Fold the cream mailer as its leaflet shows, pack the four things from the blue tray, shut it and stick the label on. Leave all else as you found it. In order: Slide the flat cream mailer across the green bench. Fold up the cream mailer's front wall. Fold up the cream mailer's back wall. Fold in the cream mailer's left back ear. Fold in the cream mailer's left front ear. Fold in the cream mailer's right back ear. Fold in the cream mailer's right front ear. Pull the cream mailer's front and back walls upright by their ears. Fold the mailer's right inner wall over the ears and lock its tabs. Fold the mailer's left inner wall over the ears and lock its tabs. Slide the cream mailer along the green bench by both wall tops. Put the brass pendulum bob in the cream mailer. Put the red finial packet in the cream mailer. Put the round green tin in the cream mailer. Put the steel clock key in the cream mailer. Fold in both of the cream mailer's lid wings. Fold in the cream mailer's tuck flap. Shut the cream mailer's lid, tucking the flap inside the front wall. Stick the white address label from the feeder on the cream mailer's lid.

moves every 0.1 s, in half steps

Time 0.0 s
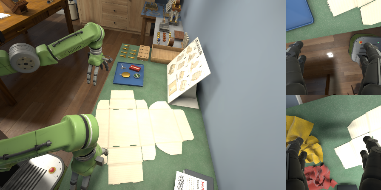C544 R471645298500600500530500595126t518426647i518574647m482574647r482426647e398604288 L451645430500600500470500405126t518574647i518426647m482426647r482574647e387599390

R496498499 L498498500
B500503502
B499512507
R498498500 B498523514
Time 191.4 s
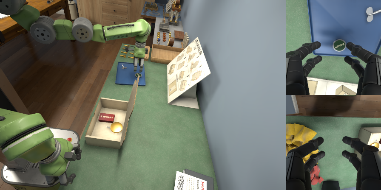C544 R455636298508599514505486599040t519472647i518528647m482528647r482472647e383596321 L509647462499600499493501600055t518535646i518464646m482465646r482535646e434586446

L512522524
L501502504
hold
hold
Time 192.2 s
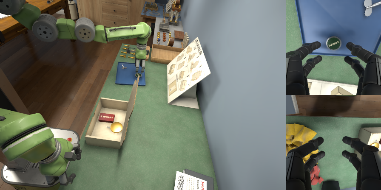C544 R455636298508599514505486599040t519472647i518528647m482528647r482472647e383596321 L511650465501600500492500600055t518535646i518464646m482465646r482535646e435587447

hold
hold
L498526502500484502500t500498500i500503500m500503500r500497500
L499552504500472502500t500494499i500509499m500509499r500491499
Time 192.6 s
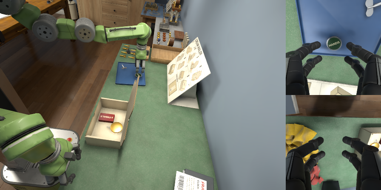C544 R455636298508599514505486599040t519472647i518528647m482528647r482472647e383596321 L511652465500600500488500599054t518535646i518465646m482466646r482534646e435587447

L499554504500476500500t500498500i500503500m500503500r500497500
L498542502500486500500t500501501i500498501m500497501r500503501
L496534499t500503501m500495501r500505501
L496528499
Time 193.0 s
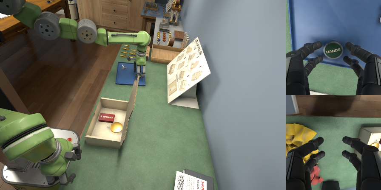C544 R455636298508599514505486599040t519472647i518528647m482528647r482472647e383596321 L511663466499600500476500597051t518534647i518467647m482467647r482533647e437589448

L496516499
hold
Lt500494500i500505500m500505500r500495500
hold
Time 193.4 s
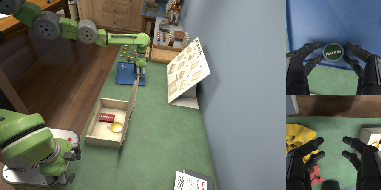C544 R455636298508599514505486599040t519472647i518528647m482528647r482472647e383596321 L511664466500600500476500597051t518534647i518466647m482466647r482534647e437590448

Lt500494500i500505500m500505500
Lt500494500i500505500m500505500r500495500
Lt500494500i500505500m500505500r500495500
Lt500494500i500505500m500505500r500495500
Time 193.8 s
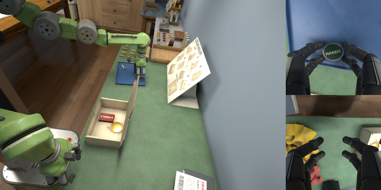C544 R455636298508599514505486599040t519472647i518528647m482528647r482472647e383596320 L511664466500600500476500597036t518524647i518472647m482472647r482528647e437590448

Lt500494500i500505500m500505500r500495500
Lt500499500i500505500m500501500r500495500
Li500501500r500495500
Lr500495500
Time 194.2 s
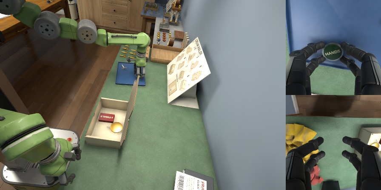C544 R455636298508599514505486599040t519472647i518528647m482528647r482472647e383596321 L511664466500600500476500597032t518523647i518474647m482474647r482524647e437589448

Lt500493498i500507498m500507498r500495498
Lt500489496i500514496m500514496r500489496
Lt500486495i500519494m500519494r500484494
hold
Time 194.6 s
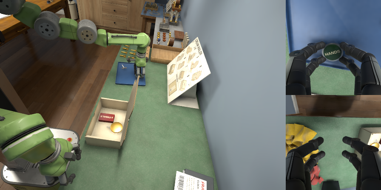C544 R455636298508599514505486599040t519472647i518528647m482528647r482472647e383596320 L511665466500600500476500597029t519520646i518475646m482476646r482521646e437590448

L496498499
L496490499m500517495
L496478499
L496464499
L496466499
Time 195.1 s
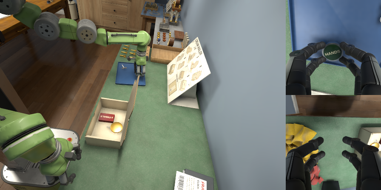C544 R455636298508599514505486599040t519472647i518528647m482528647r482472647e383596321 L511662466499600500476500597029t519520646i518475646m482476646r482521646e436589448

hold
hold
hold
hold
